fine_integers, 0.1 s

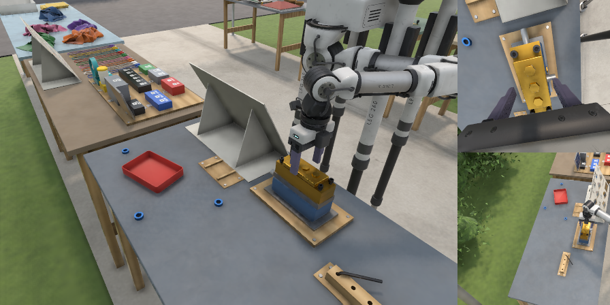R 500 202 151, 0 0 -100, -100 1 0, 75. Base. Camera 1037 599 639, -48 -66 -58, -81 58 0
49965,20204,15124,22105,-22264,34,7483,0,0,0

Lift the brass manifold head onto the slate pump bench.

49937,20345,13458,22111,-22274,42,7483,1,11,0
